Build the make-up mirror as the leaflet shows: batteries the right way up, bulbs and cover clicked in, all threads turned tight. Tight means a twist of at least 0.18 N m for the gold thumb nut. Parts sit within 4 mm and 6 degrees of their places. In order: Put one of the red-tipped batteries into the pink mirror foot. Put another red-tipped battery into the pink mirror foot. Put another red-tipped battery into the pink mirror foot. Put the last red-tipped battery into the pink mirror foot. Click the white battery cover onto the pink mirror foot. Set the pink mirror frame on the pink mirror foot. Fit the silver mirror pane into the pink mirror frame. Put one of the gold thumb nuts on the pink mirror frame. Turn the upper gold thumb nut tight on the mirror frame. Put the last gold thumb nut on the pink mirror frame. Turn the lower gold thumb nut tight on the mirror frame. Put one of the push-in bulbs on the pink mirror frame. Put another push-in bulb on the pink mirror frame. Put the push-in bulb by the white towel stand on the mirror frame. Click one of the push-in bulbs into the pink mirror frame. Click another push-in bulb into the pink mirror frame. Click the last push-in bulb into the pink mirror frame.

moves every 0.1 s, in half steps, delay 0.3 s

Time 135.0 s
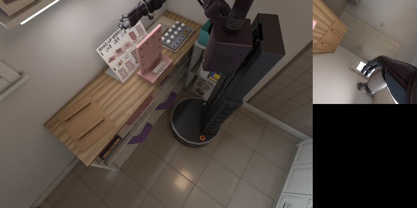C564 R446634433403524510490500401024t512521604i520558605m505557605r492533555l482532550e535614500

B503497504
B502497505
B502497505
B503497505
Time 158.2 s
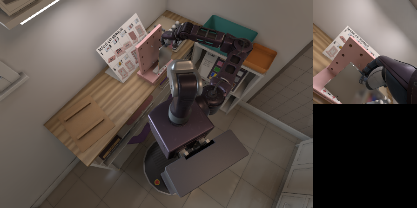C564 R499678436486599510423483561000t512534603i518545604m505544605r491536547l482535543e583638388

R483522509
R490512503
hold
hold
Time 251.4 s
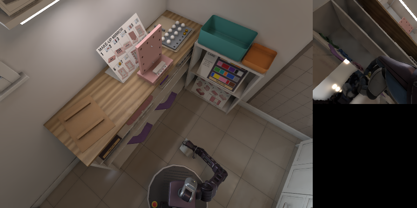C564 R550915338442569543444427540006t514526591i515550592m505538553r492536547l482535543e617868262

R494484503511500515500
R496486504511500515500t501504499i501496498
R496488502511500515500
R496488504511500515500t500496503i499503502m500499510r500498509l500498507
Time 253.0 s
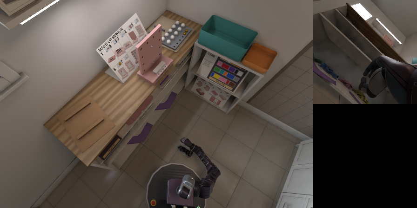C564 R538907348426543551464410523000t515531590i515548592m505536563r492534555l482533550e602875271

B546543535
B547544536
B546543535
B543540532
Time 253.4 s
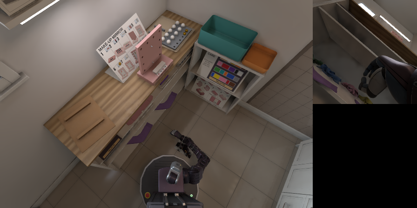C564 R510907369421543544461410520000t515531590i515548592m505536563r492534555l482533550e581875299

B539536529
B533531525
B527524520
B518516514
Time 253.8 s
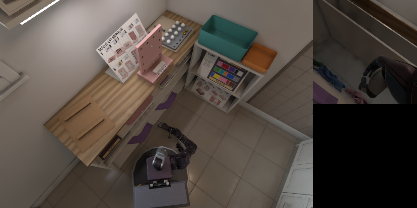C564 R479907387417544536459410516000t515531590i515548592m505536563r492534555l482533550e557875324

B508508507
hold
hold
hold
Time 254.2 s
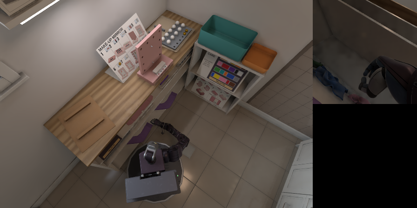C564 R465907394416544532459410514000t515531590i515548592m505536563r492534555l482533550e546875335

hold
R517506487497502492500t500498500i500503500
R536514475491504483500t500492501i499508500
R553520466488504479500
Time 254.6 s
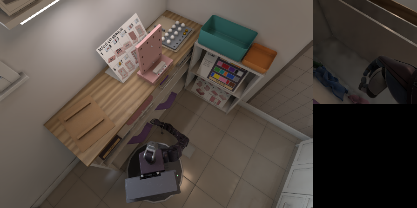C564 R465907393416543532459410514000t515531590i515548592m505536563r492534555l482533550e546875334

R562524459486506475500t500495500
R564526455484506473500
R566526455484506471500
R566528457484506471500
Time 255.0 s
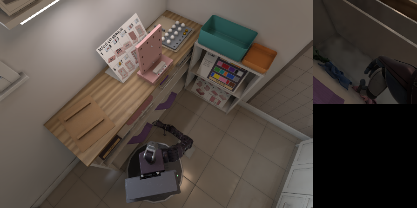C564 R476912387425558531447419523009t515524591i515555592m505536563r492534555l482533550e558870328

R566528457484506471500
R566528457484506473500
R566528455484506473500
R566528455484506471500
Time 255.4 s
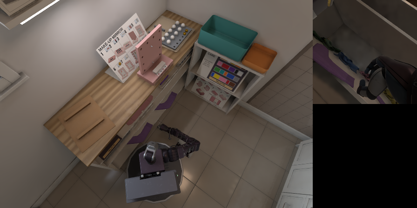C564 R490918377441576526432435535010t515524591i515556592m505536563r492534555l482533550e571862322

R566528457484504471500
R566528457484506471500
R564528457484506471500
R564528457484506471500
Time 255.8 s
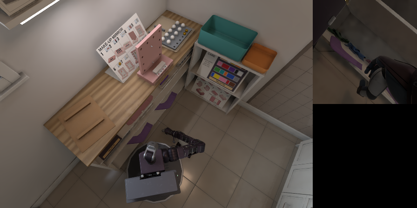C564 R507925366461590518421458545010t515523591i515556592m505536563r492534555l482533550e579853318

R566528459484506471500
R564530457484506473500
R564530457484506471500
R564528457484506471500
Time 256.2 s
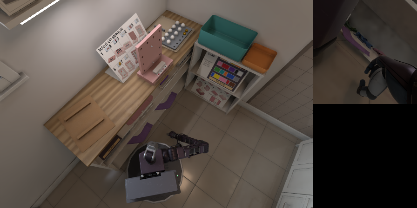C564 R520931358480597510418478552010t515523591i515556592m505536563r492534555l482533550e583845315

R562526459486506473500
R549522468488504479500
R534516477491502483500
R519508490495502490500
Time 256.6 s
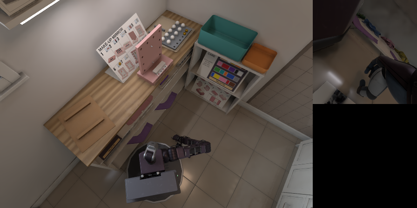C564 R534937349500600499418500557010t515523591i515556592m505536563r492534555l482533550e586840314

hold
R500500500
hold
hold
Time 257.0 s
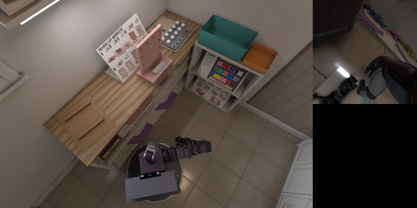C564 R539940346507600495419509558010t515523591i515556592m505536563r492534555l482533550e586839315

hold
hold
hold
hold
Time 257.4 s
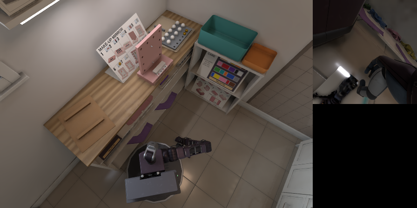C564 R539940346507600495419509558010t515523591i515556592m505536563r492534555l482533550e586839315

R500518500
R502534502
R502538500
R502534500500498500500
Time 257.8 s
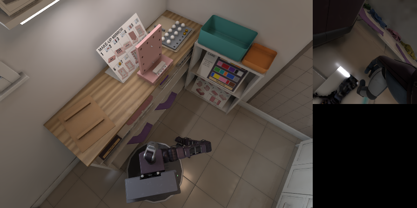C564 R539942346507600495419509558010t515523591i515556592m505536563r492534555l482533550e586840315

R500520500
R500506502
R500500500
hold
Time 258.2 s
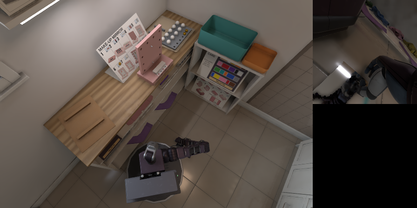C564 R539948346507600495418509557010t515523591i515556592m505536563r492534555l482533550e583845316

hold
R500506500502500502500
R502512500504500504500
R502512498504502504500
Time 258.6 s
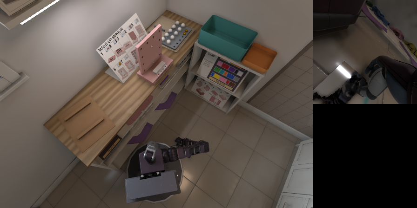C564 R539948346507600495418509557010t515523591i515556592m505536563r492534555l482533550e583845316

R500510498
R500508500
R500506502
Rt499499501
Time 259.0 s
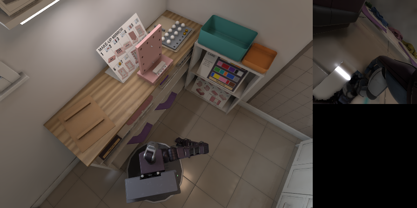C564 R539950346504600497419506558010t515524590i515556592m505536563r492534555l482533550e583848313

hold
Rt499504502i500495500
Rt500504501
Rt500503501i501495500
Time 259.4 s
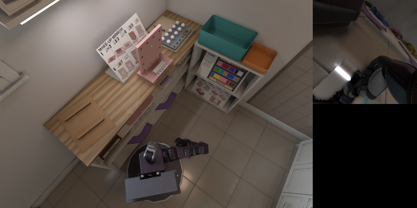C564 R539951346505600497419506558009t515524589i515556592m505536563r492534555l482533550e582848313

Rt500497501i500499499
Rt500499500i501496498m500500499
Rt501503500i501494497m500500497r500500498l500500498
Rt501505499i501494497l501500498
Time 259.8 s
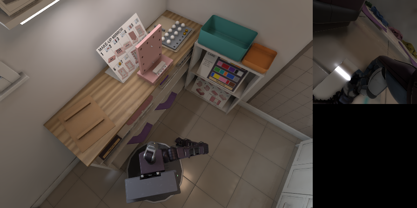C564 R539951346505600497419506558005t514526589i515552592m505536563r492534555l482533550e582849313

Ri501494497m500500497r500500497
R500504498i501493497m500500497l501501498
Rr500500498
Rt500503500i501495498m500500497r500500498l500500498
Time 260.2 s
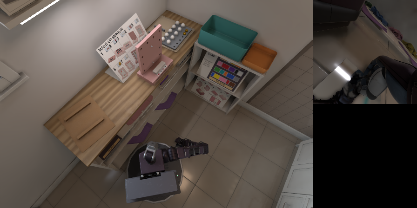C564 R539951346505600497419506558005t514526589i515551592m506536560r492534553l483533548e582849313

Rt500503500i501496498r500500498l500500498
Ri501495498m500500497r500500498
Rr500500498l500500498
Rt500502500i500496499m500501498r500501498l500501498
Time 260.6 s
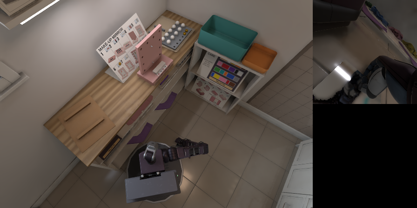C564 R539951346505600497419506558000t515532587i516546590m506536556r492534551l483533546e582849313

Rt500502501
Rm500501499
Ri500497500m500501499r499501499l500501499
Rt500500501i500498500l500501500
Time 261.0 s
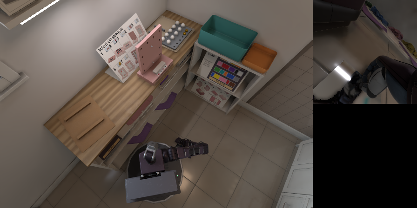C564 R539951346505600497419506558000t515534587i516544589m506537553r492535548l482534543e582849313

R500500500t500499501i500499500m500500501
R500496498t500497502i500502500m500499502r500500501l500500501
R502490498t500492503i499509501m500499503r500499505l501499504
R504490496502498500500t499489503i498512501m500499508r500499504l501498506
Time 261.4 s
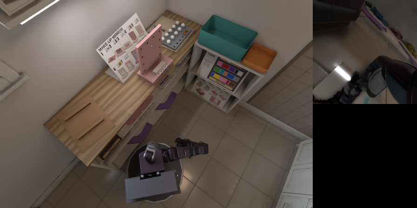C564 R539951346505600497419506558000t515534588i516543590m506538553r491535547l482535543e582849313

R509492493i498510501m500500508l500499503
Rt500495500r500500502l500500501
Ri500502500l500500501
Rr500500502
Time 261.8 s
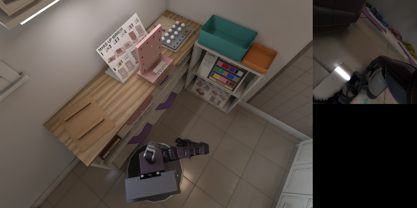C564 R540949345505600498418505557009t514523591i515555592m506536560r491534552l482533548e583847312

Rr500500502
Rl500500501
hold
Rr500500501
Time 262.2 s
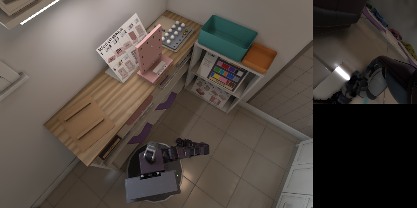C564 R541949345504600498418505557012t515522590i514557592m506537562r491534554l482533549e583847312

R500500500
hold
hold
R500504500498500500500
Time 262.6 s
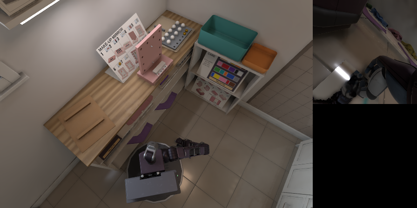C564 R540949345504600498418505557012t515522590i514557592m506537562r491534555l482533550e583847312

R498510500
R498510500
R500508500
hold
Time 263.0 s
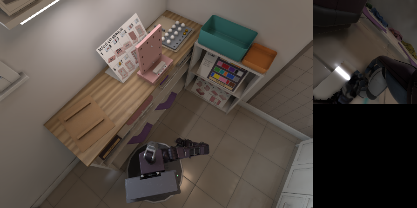C564 R540950345504600497418505557012t515522590i514557592m506537562r491534555l482533550e583848312

hold
Rt499500502
hold
hold
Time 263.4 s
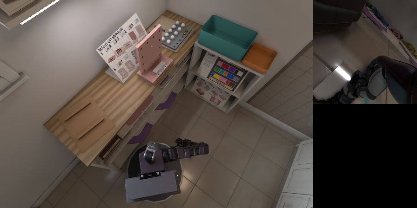C564 R540951345505600497418506557012t515522589i514557592m506537562r491534555l482533550e583848313

Rt500504501i500495500
hold
Ri501495500
Rt500501501i501495500
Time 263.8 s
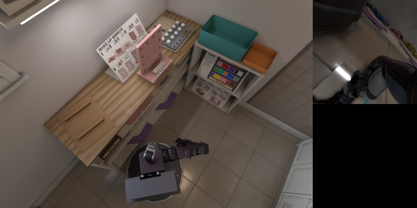C564 R540951345505600497418506557011t514523590i514556592m506537562r491534555l482533550e583848313

Rt500499500i500499499
Rt500501500i500497498m500500498r500500498l501500499
Rt501504499i501495497m500500497l501500498
Rr500500498
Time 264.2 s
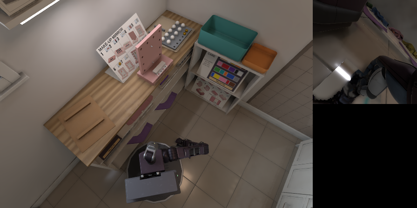C564 R540951345504600497418505557006t515525589i515551592m506537562r491534555l482533550e583848313

Rt500505499i501493497m500500497r500500498l500500498
R500504500r500500498l500500498
Rt500505499m500500497r500500498
Rr500500498l500500498
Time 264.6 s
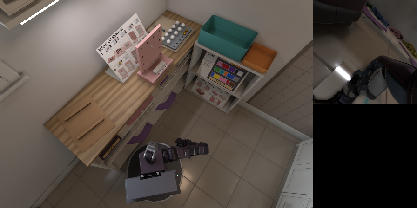C564 R540951345504600497418505557006t515526589i515551591m506537559r492534553l482533547e583848313

hold
Rm500500498r500500498l500501498
hold
Rm500500498r500501498l500501498
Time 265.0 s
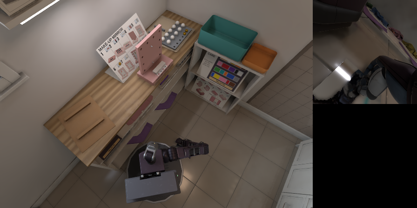C564 R540951345504600497418505557006t515526589i515551591m506537556r492534550l482534545e583848313

hold
Rm500501498
hold
Rr500501499
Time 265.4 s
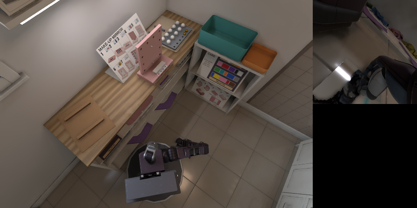C564 R540951345504600497418505557006t515526589i515551591m506537554r492535548l482535543e583848313

hold
R500500500502500502500
R500494498502500504500
R502488502503502506500
